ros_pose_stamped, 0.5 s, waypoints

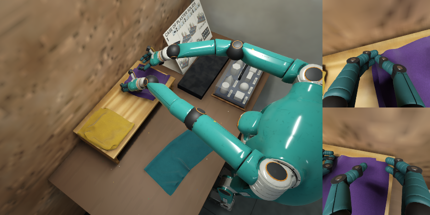R 803 -84 180, 76 24 -61, 29 -96 -1, 41, tips 0 -30 146, 12 29 146, -12 29 147. L 809 77 152, 79 6 -61, -15 -95 -28, 0, tips 0 4 147, 12 -4 148, -12 -8 149. Base. Camera 212 546 1121, 31 -41 -86, -83 -55 -4
right_pose: {position: {x: 0.8033, y: -0.0838, z: 0.1802}, orientation: {x: -0.888, y: -0.128, z: -0.437, w: 0.071}}
right_gripper: {position: 0.0413}
right_thumb: {thumb_x: 0.0000, thumb_y: -0.0297, thumb_z: 0.1458}
right_index: {index_x: 0.0115, index_y: 0.0286, index_z: 0.1464}
right_middle: {middle_x: -0.0115, middle_y: 0.0287, middle_z: 0.1466}
left_pose: {position: {x: 0.8093, y: 0.0774, z: 0.1518}, orientation: {x: -0.889, y: 0.127, z: -0.430, w: 0.094}}
left_gripper: {position: 0.0000}
left_thumb: {thumb_x: 0.0000, thumb_y: 0.0043, thumb_z: 0.1471}
left_index: {index_x: 0.0115, index_y: -0.0037, index_z: 0.1482}
left_middle: {middle_x: -0.0115, middle_y: -0.0083, middle_z: 0.1492}
base: {forward: 0.0000, left: 0.0000, turn_left: 0.000}

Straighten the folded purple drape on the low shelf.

right_pose: {position: {x: 0.8031, y: -0.0841, z: 0.1809}, orientation: {x: -0.888, y: -0.128, z: -0.437, w: 0.071}}
right_gripper: {position: 0.0410}
right_thumb: {thumb_x: 0.0000, thumb_y: -0.0289, thumb_z: 0.1460}
right_index: {index_x: 0.0115, index_y: 0.0285, index_z: 0.1464}
right_middle: {middle_x: -0.0115, middle_y: 0.0288, middle_z: 0.1465}
left_pose: {position: {x: 0.8093, y: 0.0705, z: 0.1687}, orientation: {x: -0.893, y: 0.126, z: -0.425, w: 0.080}}
left_gripper: {position: 0.0004}
left_thumb: {thumb_x: 0.0000, thumb_y: -0.0103, thumb_z: 0.1391}
left_index: {index_x: 0.0115, index_y: 0.0099, index_z: 0.1411}
left_middle: {middle_x: -0.0115, middle_y: 0.0052, middle_z: 0.1423}
base: {forward: 0.0000, left: 0.0002, turn_left: 0.000}
